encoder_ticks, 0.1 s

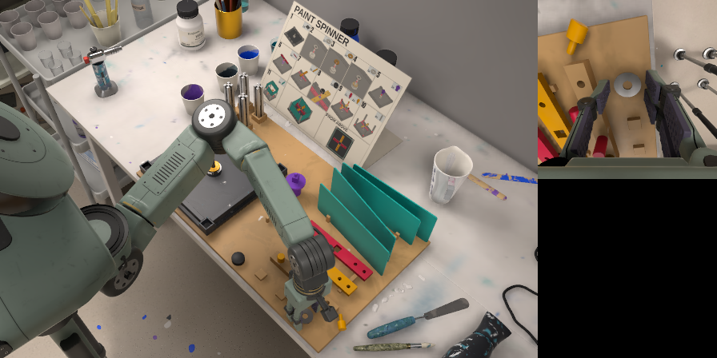R joints -18 106 86 121 75 85 -8, 520 -282 41, 0 0 -100, -100 9 0, 46. Torso joints 590. Camera 146 -634 1195, 37 48 -80, 78 -62 -1
1838,3251,3028,3428,2898,3016,1960,46,590

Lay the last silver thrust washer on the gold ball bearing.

1838,3247,3035,3431,2905,3011,1959,46,590
